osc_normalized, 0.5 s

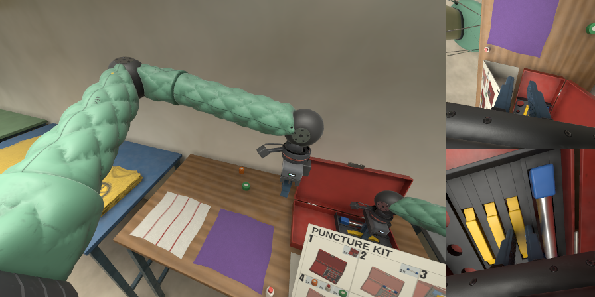R 742 -395 23, 0 0 -100, 100 -1 0, 17. L 549 -16 356, 0 0 -100, 100 0 0, 24. Base. Camera 140 30 755, 77 29 -56, 35 -94 0

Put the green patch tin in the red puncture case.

[0.000, 0.000, 0.003, 0.000, 0.000, 0.000, 0.42, 0.000, 0.000, 0.000, 0.000, 0.000, 0.000, 0.57, 0.000, 0.000, 0.000]
